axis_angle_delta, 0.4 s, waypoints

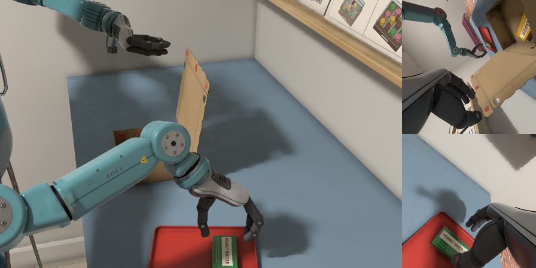R 533 -378 866, 0 0 -100, 95 -30 0, 61, tips 15 9 124, 21 85 126, 4 85 125. L 528 109 1055, 93 -34 -17, 33 94 -5, 27, tips 15 -26 124, 21 -68 125, 4 -68 125. Base. Camera 291 -1071 1475, 24 84 -48, 96 -27 0

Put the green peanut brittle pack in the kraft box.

right position: -0.2 0.0 -4.4; rotation: 0.04 0.01 1.00 1.5; gripper: 6.1; thumb: 0.0 0.0 0.0; index: 0.0 0.1 0.0; middle: 0.0 0.1 0.0
left position: 0.0 0.0 0.0; rotation: -0.74 -0.66 -0.09 0.1; gripper: 2.8; thumb: 0.0 0.0 0.0
base: 0.0 0.0 0.0
